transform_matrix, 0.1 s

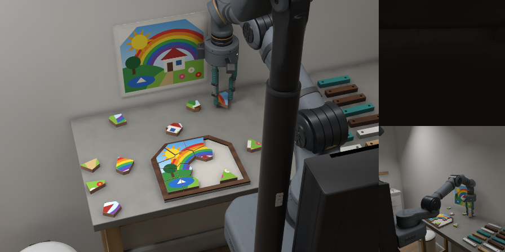R 693 18 812, 1 0 -100, 67 -75 0, 43. Base. Camera -728 488 1947, 74 -19 -64, -27 -96 -2
matrix: 0.745 0.667 0.006 0.693 0.667 -0.745 0.002 0.018 0.006 0.003 -1.000 0.812; gripper: 0.043
base: 0.000 0.000 0.000

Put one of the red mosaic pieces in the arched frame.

matrix: 0.721 0.692 0.006 0.687 0.692 -0.721 0.002 0.021 0.006 0.003 -1.000 0.833; gripper: 0.004
